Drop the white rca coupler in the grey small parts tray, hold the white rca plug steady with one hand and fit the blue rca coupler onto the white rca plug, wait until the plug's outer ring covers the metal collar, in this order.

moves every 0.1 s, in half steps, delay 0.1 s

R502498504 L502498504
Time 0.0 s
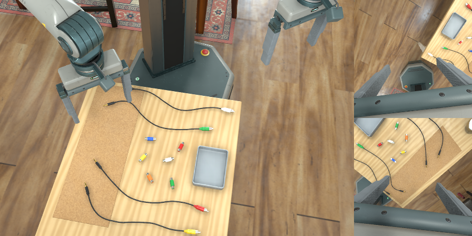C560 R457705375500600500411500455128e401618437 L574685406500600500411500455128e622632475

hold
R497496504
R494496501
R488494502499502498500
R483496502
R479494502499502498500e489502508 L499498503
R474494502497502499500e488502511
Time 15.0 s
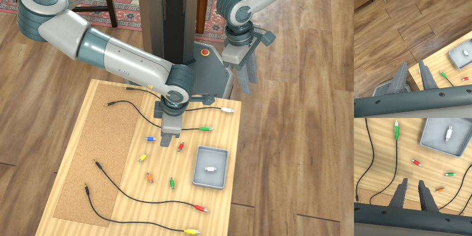C560 R494745376486599500497499400031e428652406 L555725405530594483448501414031e603639463

R471526522 L463590506491466482500
R488514511 L465586507492472484500
L472574506493480488500
L478560505496488493500
L488536504498494496500
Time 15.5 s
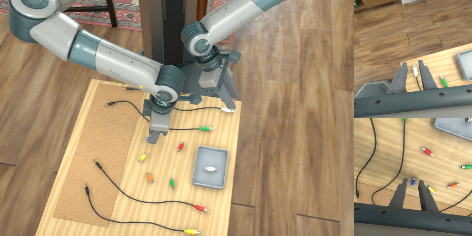C560 R486751380482598501497500400031e423655408 L547745406546587486471500404031e583652455

hold
hold
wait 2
L499498503
L500496504
hold
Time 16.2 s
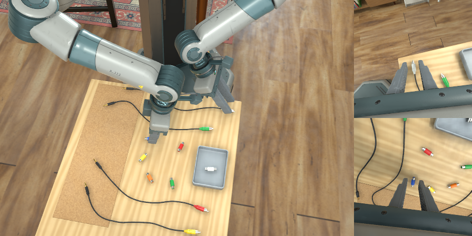C560 R487751380482598501497500400031e423655408 L545750406548587487474500403031e580656454

L500496504
hold
hold
R499504503 L501504502500498500500
R499510503 L501510502
R499518503 L499518503
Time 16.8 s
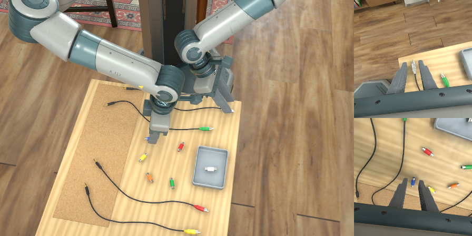C560 R486751380482598501497500400031e424655408 L545750406548587487475500403031e579656454

R499522503 L499524503
R499522503 L499522503
R499516503 L501516502
R501508502 L499510503
R501504502
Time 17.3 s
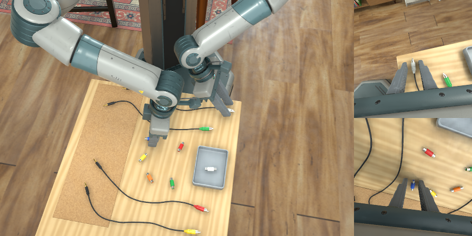C560 R486756380482598501497500400031e424657407 L545755406548587487475500403031e579659454

hold
hold
R501500502500500500482 L501500502500498500482
hold
hold
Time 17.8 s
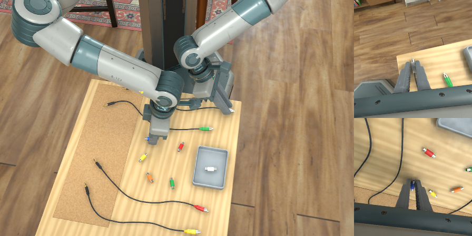C560 R486756380482598501497500400013e424658407 L545755406549586487475500403014e578659454

hold
hold
R499500503500500500487 L501500502500500500487
hold
hold
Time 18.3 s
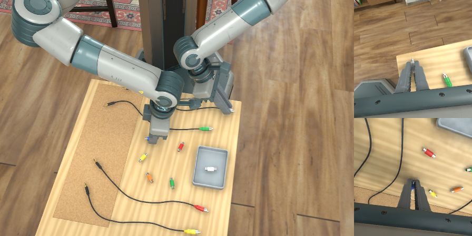C560 R486756380482598501497500400010e424658407 L545755406549586488476500403011e578660453

hold
R501496502
R501490502 L502496504
R511478499498502501500 L501492502498502501500
R527462495498508501500 L498488501498506501500
R551450489500514500500e545476487 L495484498500514500500
R575448478500520500500e571474480 L489484497500522500500
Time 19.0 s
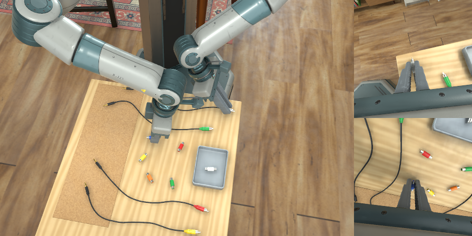C560 R489752379482598501494500400010e425656407 L544754406548586486473500404011e578659454

R596456472500526500500e596476476 L484488495500528500500
R611470466498530501500 L483496493500530500500
R621482463498532501500 L486500494500526500500
R625492463497532499500 L488502495500520500500
R626500465497530499500 L493502499
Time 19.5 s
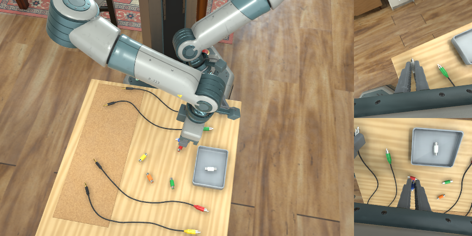C560 R512745372482598505473500404010e447652402 L541753404545586477454500411011e579656454

R627504471497530499500
R625510483499526498500e633528499 L499500503498502501500
R624514502497522499500e628526507
R612518527497516499500e605526510
R595522556e578522511
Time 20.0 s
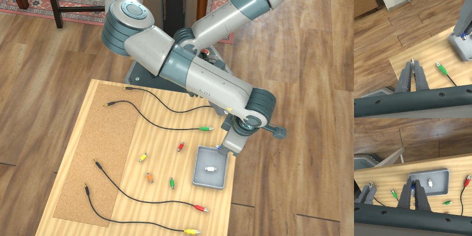C560 R540747368484598509453500412010e476657401 L540753403544586475451500413011e579656454

R571524582e543510509
R546524604e522504504
R525520611e505496502 L499496503
R510518604e496496500
R497514583e490498498
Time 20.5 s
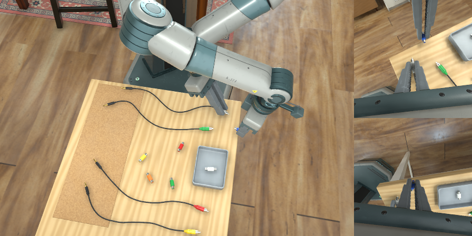C560 R553753387484598507451499413010e486658402 L540753404544586475451500413011e579656454

R490508558e487500498
R489504535e490500498
R492500518
hold
R498498505
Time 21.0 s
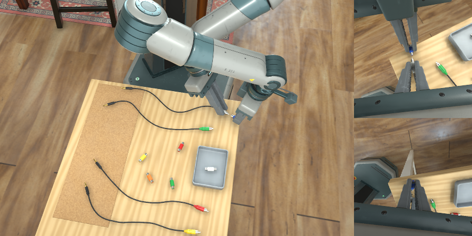C560 R551754397484598508451499413010e483656402 L540753404544586475451500413011e579656454

hold
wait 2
R497496504
R496496505
R494494506
R492496506
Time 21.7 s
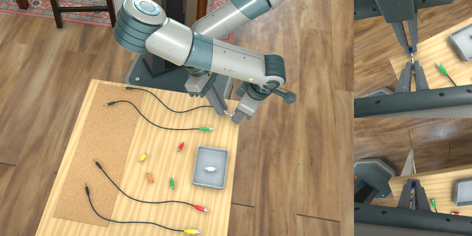C560 R551754398484598508451499413010e483656402 L540753404544586475451500413011e579656454

R492498506
R492498506
R493498508
R492498506
R494498506
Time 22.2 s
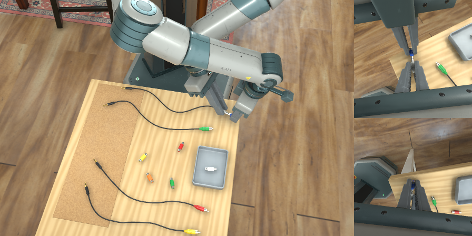C560 R549754399484598508451499413010e481656401 L540753404544587475451500413011e579656454

hold
hold
L505498502
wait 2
R496498505 L507498501
R492498506501500502500
R490498507 L511498499e503516496
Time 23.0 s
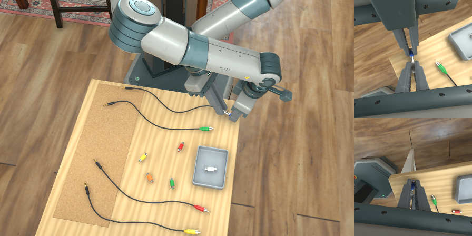C560 R548754399485599508451500413010e480656401 L540753404543587475451499413011e579656454

R489498508502500504500 L512498498498500496500e510524497
R489498508 L514498497e510524497
R485500510503500505500 L516498496498498496500e510526497
R485498510 L518498495497498495500
R483500511504500507500 L520500494
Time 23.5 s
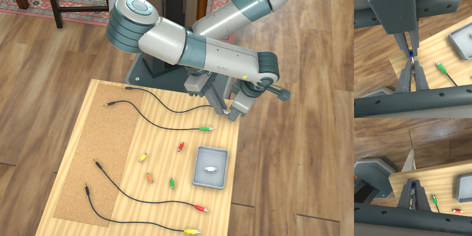C560 R547754399485599508451500413010e479655401 L540753404543587475451500413011e581659454

R483500511 L523500492
R484500513
hold
hold
R487500509
L520498491
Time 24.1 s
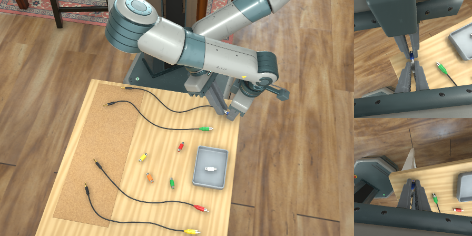C560 R547754400485598509451500413010e478655401 L540753404544586475451500413010e581660454

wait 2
R490500510 L520498494
R491500509 L516498496
R494500506502500504500 L514498497498498496500
R496500505 L510500497499498498500
R497500504499500503500 L506500499
R499500503498500501500 L504498503500500500500
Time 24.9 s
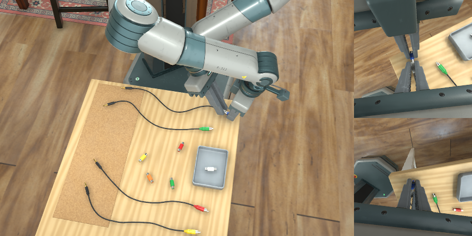C560 R547754400485598509451500413010e478655401 L540753404544586475451500413010e581660454

R504498503 L502498504
R504498500499500498500 L500498504501500502500
hold
hold
hold
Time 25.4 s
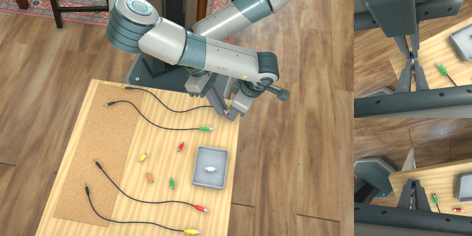C560 R547754400485598508451500413010e479656401 L540753404543587476451500413010e581660454

R501500502 L500500504500500500500
R499504503500500500500 L502504504
R499506503 L502506504
R501508502 L501506502
R501504502 L503504501
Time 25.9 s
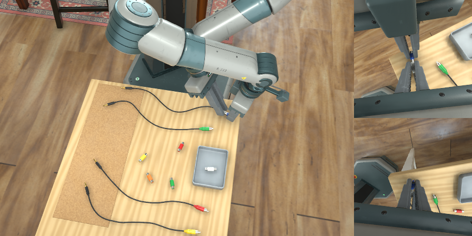C560 R547755400485598509451500413010e479656401 L540754404543587476451500413010e581661454

R501502502498500501521 L502502504499500498521
L502498504
hold
hold
R500496504
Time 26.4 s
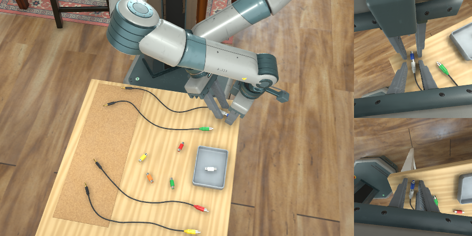C560 R547756400484598508451499413031e479657401 L540755404544586475451500413031e581661454

R501490502 L499492503
R504482500 L497482504
R510464497 L491464509
R518446495 L486446512
R525426491e521466509 L477426517
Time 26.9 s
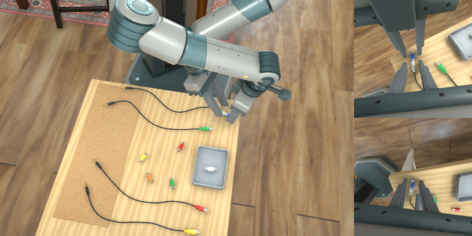C560 R548752399485598508451499413031e479655401 L539751404544586475451500413031e581660454

R530412489e524460512 L470412520
R533408485e525458514 L468408521
R531412486e525464514 L470412520
R526430489 L475430518
R519448492 L482448514
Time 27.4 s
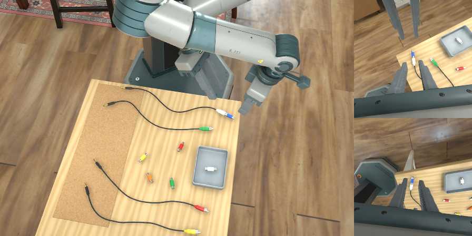C560 R554733396485598508451500413031e483646404 L533732408544586475451500413031e578648455

R512470496 L490470507
hold
hold
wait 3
L502498504
L504498503
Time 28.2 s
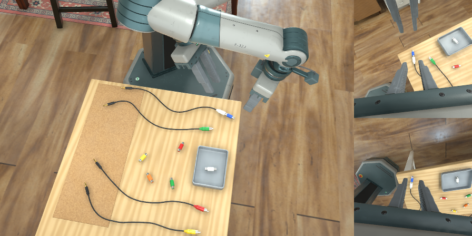C560 R556728395484598508451499413031e485643405 L531727409544586475451500413031e577644456

hold
hold
hold
hold
hold
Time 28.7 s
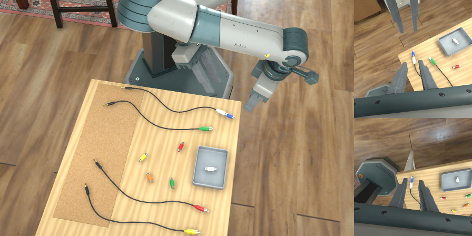C560 R556728395484598508451499413031e485643405 L531727409544586475451500413031e577644456

hold
hold
hold
hold
hold
